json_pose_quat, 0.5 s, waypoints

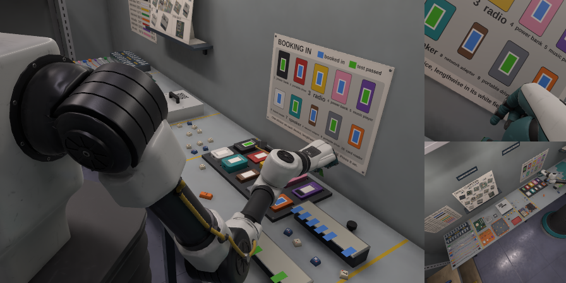R 613 -436 96, 57 -31 -76, 58 -51 64, 10, tips 15 29 125, 15 64 126, 6 43 74, -10 41 66, -22 39 60. Base. Camera -279 -400 634, 83 28 -49, 32 -95 1
{"arm": {"position": [0.613, -0.436, 0.096], "rotation": [0.281, 0.843, 0.410, 0.204], "gripper": 0.010, "thumb": [0.015, 0.029, 0.125], "index": [0.015, 0.064, 0.126], "middle": [0.006, 0.043, 0.074], "ring": [-0.010, 0.041, 0.066], "little": [-0.022, 0.039, 0.060]}, "base": [0.000, 0.000, 0.000]}

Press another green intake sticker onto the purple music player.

{"arm": {"position": [0.602, -0.428, 0.068], "rotation": [0.281, 0.843, 0.410, 0.205]}}
